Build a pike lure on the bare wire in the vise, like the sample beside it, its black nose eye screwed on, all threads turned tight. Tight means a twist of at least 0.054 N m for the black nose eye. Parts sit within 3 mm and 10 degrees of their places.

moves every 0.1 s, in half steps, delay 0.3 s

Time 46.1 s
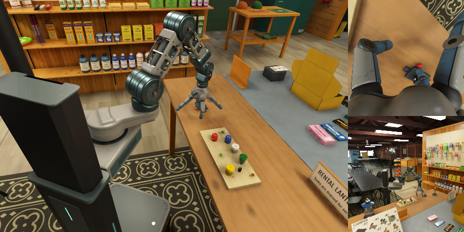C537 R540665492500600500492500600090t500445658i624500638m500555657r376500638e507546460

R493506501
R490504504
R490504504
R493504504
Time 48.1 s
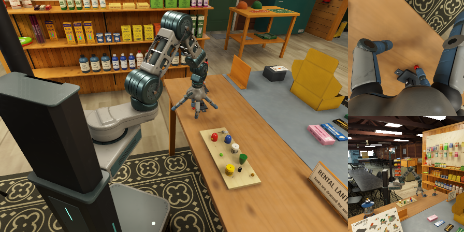C537 R534666496500600500492500600090t500445658i624500638m500554657r376500638e504545463

R500476500
R501468499
R501462499
R503474500
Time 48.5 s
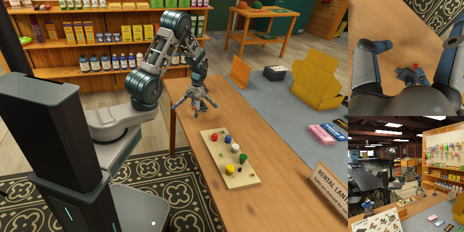C537 R534663496500600500492500600090t500445658i624500638m500554657r376500638e502543462

R500492500
R500502500
hold
hold
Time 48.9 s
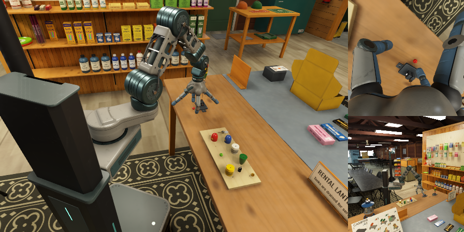C537 R534657495500600500492500600090t500445658i624500638m500554657r376500638e500541459

R500504503t500511497m500489495
R500504508500500497500t500512493m500488492
R499506516500500494500t500512488m500489490
R497508520501500493500t500513475m500486474
R499512524501500493500t500512477m500488477
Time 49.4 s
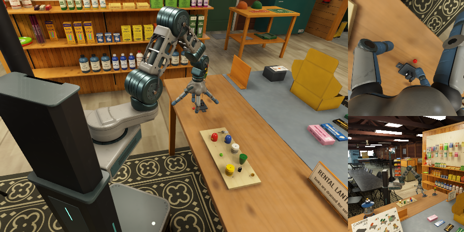C537 R534657496500600500492500600078t500451656i624500638m500549655r376500638e500541460

R500514525500500492500t500510485m500489483
R500518528500500492500t500509495m500491494
R497522528500498494500t500506499m500493498
R499524527501500496500t500506499m500494499
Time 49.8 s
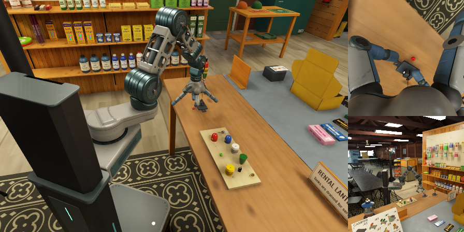C537 R534659500505600501492500600045t500468630i624500638m500532631r376500638e499541463

R500526525t500502499m500497498
R499524518t500505496i498500502m500493494r504500503
R500520511t500502499i499500500m500497498r501500501
R501512504t500504497i497500503m500494496r505500504
